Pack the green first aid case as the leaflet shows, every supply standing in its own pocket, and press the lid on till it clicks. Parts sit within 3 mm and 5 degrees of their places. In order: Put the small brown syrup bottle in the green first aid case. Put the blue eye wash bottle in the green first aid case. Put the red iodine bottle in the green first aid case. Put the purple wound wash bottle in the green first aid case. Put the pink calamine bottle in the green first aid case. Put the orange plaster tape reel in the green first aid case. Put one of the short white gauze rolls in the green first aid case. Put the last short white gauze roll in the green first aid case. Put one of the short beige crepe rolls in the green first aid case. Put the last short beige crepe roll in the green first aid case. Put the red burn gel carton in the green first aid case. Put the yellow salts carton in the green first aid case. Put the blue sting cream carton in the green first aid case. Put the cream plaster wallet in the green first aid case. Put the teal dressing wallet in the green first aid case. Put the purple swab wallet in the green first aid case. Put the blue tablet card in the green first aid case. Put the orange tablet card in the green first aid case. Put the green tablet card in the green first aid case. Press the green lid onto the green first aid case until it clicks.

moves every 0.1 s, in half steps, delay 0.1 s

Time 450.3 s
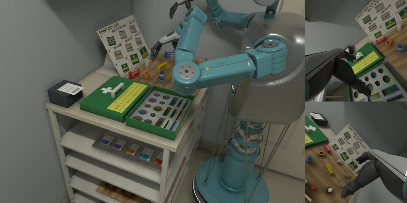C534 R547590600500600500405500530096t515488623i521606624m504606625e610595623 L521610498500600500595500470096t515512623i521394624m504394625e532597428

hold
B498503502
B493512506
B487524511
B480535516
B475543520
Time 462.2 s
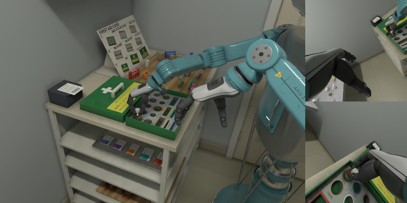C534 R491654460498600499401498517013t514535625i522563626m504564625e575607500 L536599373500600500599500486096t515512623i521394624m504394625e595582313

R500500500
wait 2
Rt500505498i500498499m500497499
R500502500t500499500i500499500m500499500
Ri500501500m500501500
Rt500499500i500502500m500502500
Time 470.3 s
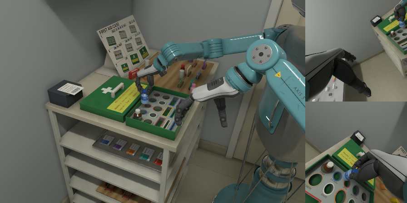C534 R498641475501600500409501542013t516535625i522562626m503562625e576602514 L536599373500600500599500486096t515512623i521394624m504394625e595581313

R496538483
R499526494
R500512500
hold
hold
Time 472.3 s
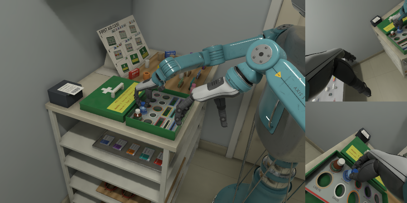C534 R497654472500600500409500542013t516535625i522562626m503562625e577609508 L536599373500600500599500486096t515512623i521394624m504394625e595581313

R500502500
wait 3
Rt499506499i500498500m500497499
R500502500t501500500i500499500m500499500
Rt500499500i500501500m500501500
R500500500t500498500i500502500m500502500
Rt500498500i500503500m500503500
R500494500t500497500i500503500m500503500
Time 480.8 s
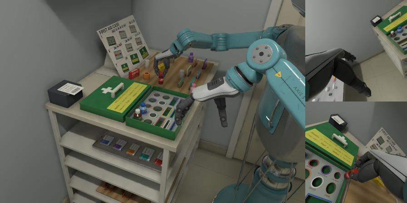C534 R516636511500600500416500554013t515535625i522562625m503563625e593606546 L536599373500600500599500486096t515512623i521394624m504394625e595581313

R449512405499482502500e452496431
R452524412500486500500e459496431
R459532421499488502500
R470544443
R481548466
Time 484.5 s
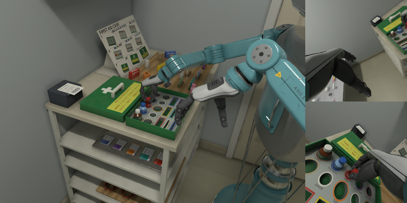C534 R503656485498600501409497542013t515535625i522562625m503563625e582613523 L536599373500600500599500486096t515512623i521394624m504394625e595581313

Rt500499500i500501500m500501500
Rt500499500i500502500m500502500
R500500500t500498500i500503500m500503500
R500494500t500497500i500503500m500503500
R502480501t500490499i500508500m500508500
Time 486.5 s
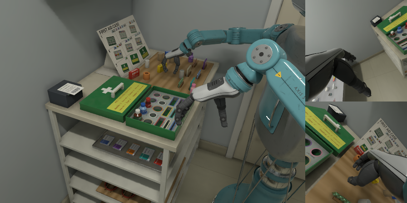C534 R533646546498600501409498541034t515523625i521571626m504571625e620603567 L536599373500600500599500486096t515512623i521394624m504394625e595581313

R551498605
R551498605
R552498603
R552496603
R552498603499500497500
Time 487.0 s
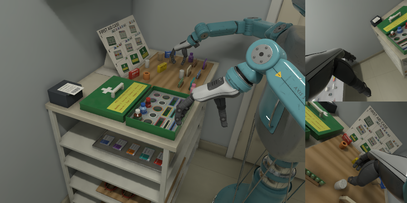C534 R547645573499600500409499541034t515523625i521571626m504571625e640591574 L536599373500600500599500486096t515512623i521394624m504394625e595581313

R551498605
R551498605
R552498603
R552498603
R552498603
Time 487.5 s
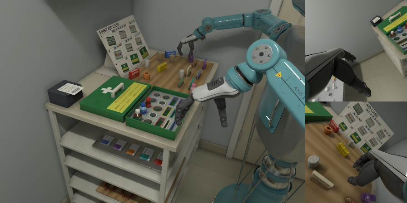C534 R561645601500600500409500541034t515523625i521571626m504571625e651582575 L536599373500600500599500486096t515512623i521394624m504394625e595581313

R549498601
R548500595
R540504581
R531506563
R520508539
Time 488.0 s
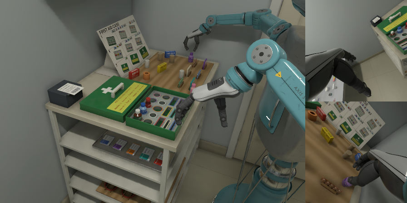C534 R573645625500600500409500541034t515523625i521571626m504571625e652581575 L536599373500600500599500486096t515512623i521394624m504394625e595581313

R512510522
hold
R501504503
hold
R500500500
hold
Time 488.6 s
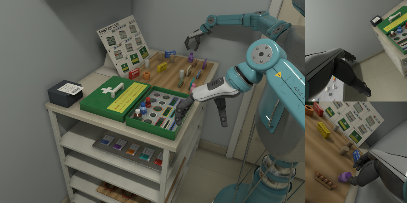C534 R575646629500600500409500541034t515523625i521571626m504571625e650584575 L536599373500600500599500486096t515512623i521394624m504394625e595581313

hold
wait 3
R501514498
R502528497
R501536496
R499534497500502500500
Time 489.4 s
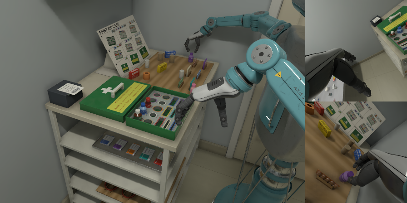C534 R575650629500600500409500541034t515523625i521571626m504571625e650584575 L536599373500600500599500486096t515512623i521394624m504394625e595581313

R500526500
R500516500
hold
R500502500
hold
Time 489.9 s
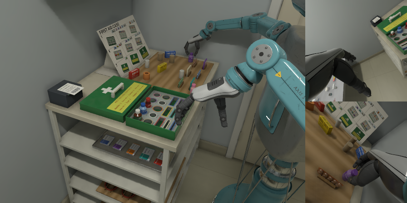C534 R575655629500600500409500542034t515523625i521571626m504571625e649586575 L536599373500600500599500486096t515512623i521394624m504394625e595581313

hold
Rt500505501i501497501m499497501
Rt500507500i501496500m499495500
Rt500508500i501495500
Rt501510499i500494499m500494499
Rt501509499i500494499m501494499
Rt501509499i500494499m501494499
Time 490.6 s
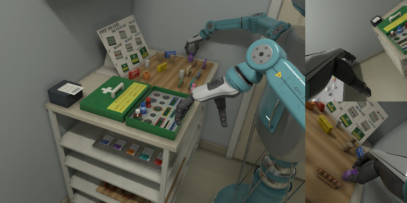C534 R575655629500600500409500542021t515531625i522566626m503566625e648586575 L536599373500600500599500486096t515512623i521394624m504394625e595581313

Rt501510498i500494499m501494498
Rt501511497i500494498m500493497
Rt500511497i499493498
Rt499511497
Rt498511497
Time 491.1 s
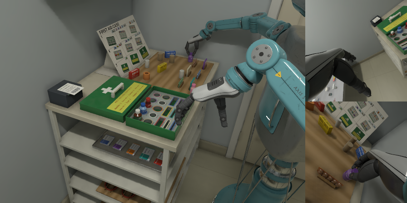C534 R575655629500600500409500542013t516535625i522562625m504562625e648586575 L536599373500600500599500486096t515512623i521394624m504394625e595581313

hold
hold
R499478497
R495454492
R487436475
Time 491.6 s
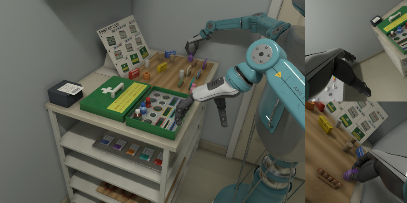C534 R575654628500600500409500542013t515534625i522561625m503562624e649586575 L536599373500600500599500486096t515512623i521394624m504394625e595581313

R477434454
R464442431
R454456413
R450474401
R448486397
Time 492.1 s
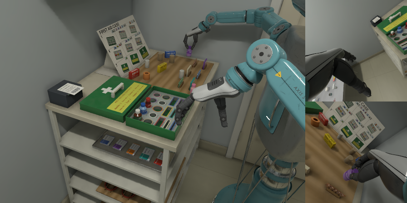C534 R568639615500600500409500542013t515534625i522561625m503562624e654578574 L536599373500600500599500486096t515512623i521394624m504394625e595581313

R446494396
R446498396
R446500396
R444498395498498499500e450538501
R446500396
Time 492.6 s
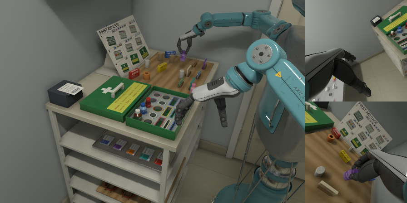C534 R554637587500600500409500542013t515534625i522561625m503562624e649583575 L536599373500600500599500486096t515512623i521394624m504394625e595581313

R446498396
R449502395
R446500396
R446500396
R446500396
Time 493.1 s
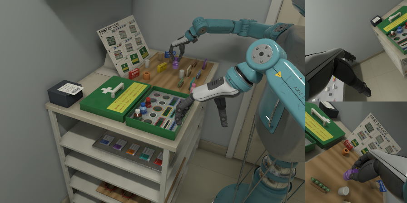C534 R540637560500600500409500541013t515534625i522561625m503562624e632594572 L536599373500600500599500486096t515512623i521394624m504394625e595581313

R446500396
R446500396
R446500396e412520448
R446500396e416514443
R448504397502500501500e418512435
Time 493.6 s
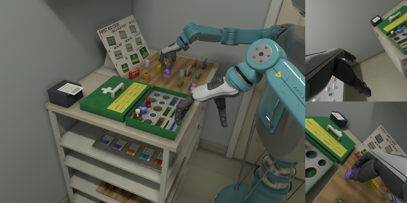C534 R524637529501600500409501542013t515534625i522561625m503562624e604604558 L536599373500600500599500486096t515512623i521394624m504394625e595582313

R448508397
R448516400
R452524405
R461534424
R473544447
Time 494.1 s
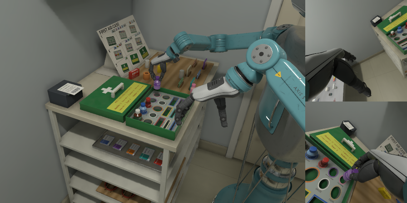C534 R512640505501600500409500542013t515534625i522561625m503562624e589607541 L536599373500600500599500486096t515512623i521394624m504394625e595581313

R487542472499500502500
R497534491
R500518500
R500506500
hold
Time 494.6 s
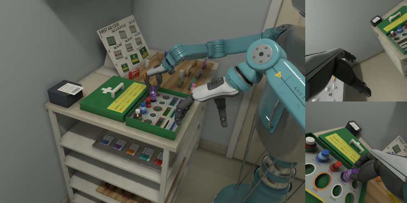C534 R508649498500600500409500542013t515534625i522561625m503562624e587611535 L536599373500600500599500486096t515512623i521394624m504394625e595582313

hold
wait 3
R500504500497500501500
R500506500
R500512500497500501500
R500516500
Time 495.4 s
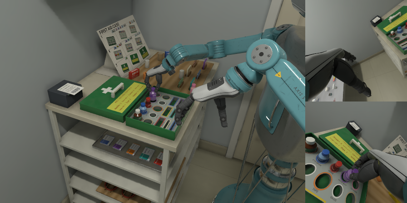C534 R508650498500600499409500541013t515534625i522561625m503562624e587611535 L536599373500600500599500486096t515512623i521394624m504394625e595582313

R500522500
R500522500e504504501
R500518500e502502501
R500512500e502502501
hold
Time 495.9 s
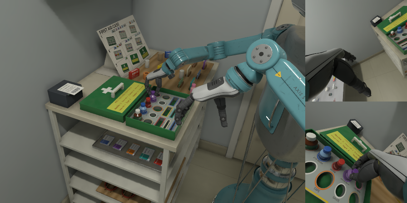C534 R508654498500600498409500541013t515534625i522561625m503562624e588613535 L536599373500600500599500486096t515512623i521394624m504394625e595581313

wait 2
R500502500t500506499i500497499m500497499
Rt501500500i500499500m500499500
Rt500499500i500501500m500501500
Rt500499500i500502500m500502500
R500500500t500498500i500503500m500503500
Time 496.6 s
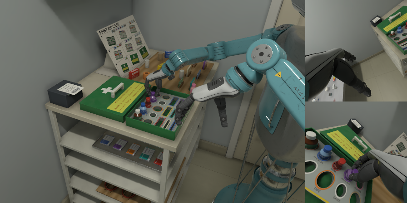C534 R508655498500600498409500542016t515532626i522563625m503563625e588613535 L536599373500600500599500486096t515512623i521394624m504394625e595581313

R502496501t500497500i500503500m500503500
R502480501t500490499i500509500m500509500
R505466503i499508500m501509500
R522466510500494500500i499506500m501506501
R543472518500486500500i499501500m501501500
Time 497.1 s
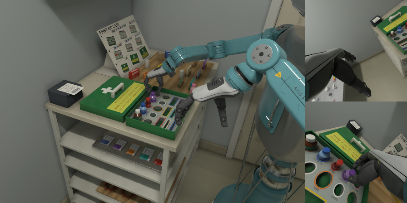C534 R509651498499600498409500541033t515524625i522571625m504573625e588612536 L536599373500600500599500486096t515512623i521394624m504394625e595581313

R565480528500478500500m500498501
R576484533500470500500t501500500m500498500
R581490533501464498500e571484577
R579492532501462498500
R576494530501462498500
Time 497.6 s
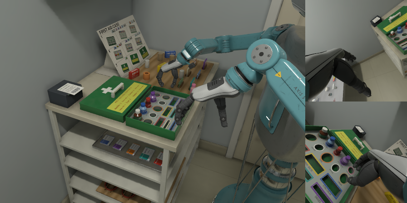C534 R529646507499600499401499514034t515522625i521571625m504571625e605609556 L536599373500600500599500486096t515512623i521394624m504394625e595581313

R573496531499462497500
R575496532499462497500
R576496533500462500500
R579498532500464500500
R578498534500466500500
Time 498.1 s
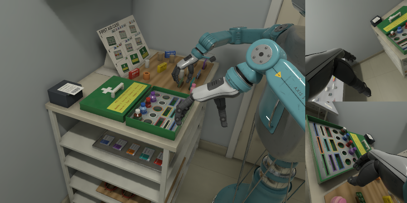C534 R547645514499600500401499483034t515522625i521571625m504571625e622602567 L536599373500600500599500486096t515512623i521394624m504394625e595581313

R570500531499472497500
R559504524499482497500
R538508515498490499500
R521510509
hold
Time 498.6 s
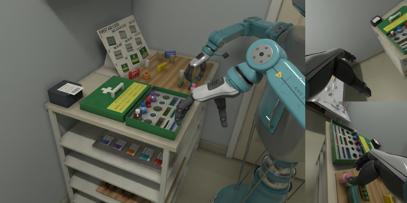C534 R562646520500600500406500465034t515522625i521571625m504571625e641591574 L536599373500600500599500486096t515512623i521394624m504394625e595581313

R502504501
hold
hold
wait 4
R497512501
R497526501502500501500
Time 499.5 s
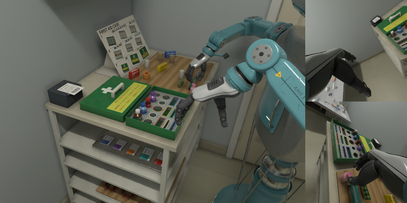C534 R563647521500600500406500465034t515522625i521571625m504571625e642591574 L536599373500600500599500486096t515512623i521394624m504394625e595581313

R497534501
R499534502
R500526500
R500516500
hold
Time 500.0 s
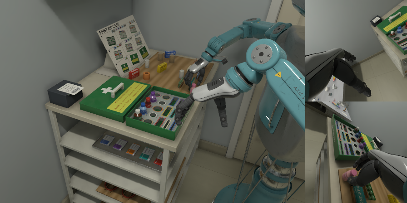C534 R562654521500600500406500465034t515522625i521571625m504571625e641593574 L536599373500600500599500486096t515512623i521394624m504394625e595581313

hold
hold
Rt499505501i501497501m500497501
Rt500507500m500495500
Rt500508500i501496501
Rt501509499i500494499m500494498
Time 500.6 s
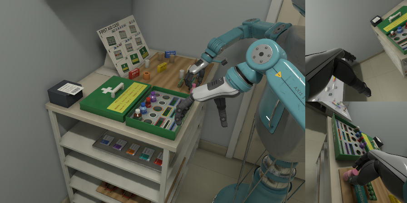C534 R562655521500600500406500465027t515527625i522569626m504568626e641594574 L536599373500600500599500486096t515512623i521394624m504394625e595581313

Rt501509499i500494499m500494499
Rt501509499i500493499m500495499
Rt501509498i500494499m500495499
Rt500511497i500494498m500494498
hold
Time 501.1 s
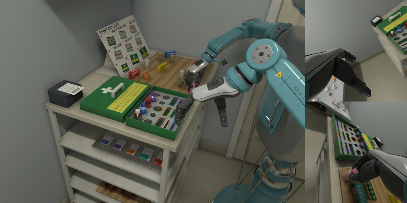C534 R562655521500600500406500465014t516534625i522563626m504563625e641594574 L536599373500600500599500486096t515512623i521394624m504394625e595581313

Rt499511497
Rt498511497i499495499
Rm500496499
hold
R500490500
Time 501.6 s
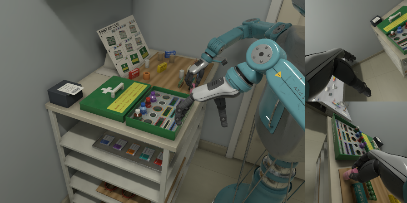C534 R562655521500600500406500465013t515535625i522563626m503563625e641594574 L536599373500600500599500486096t515512623i521394624m504394625e595581313

R498470499
R489450498
R474434495
R452434490
R429444485e428518486
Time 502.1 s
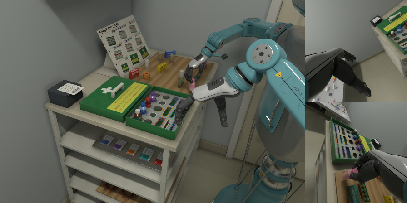C534 R558643520500600500406500465013t514535625i522563626m503563625e637593573 L536599373500600500599500486096t515512623i521394624m504394625e595581313

R412460481e411528476
R400476481e403530466
R395492477
R393504478
R399516480
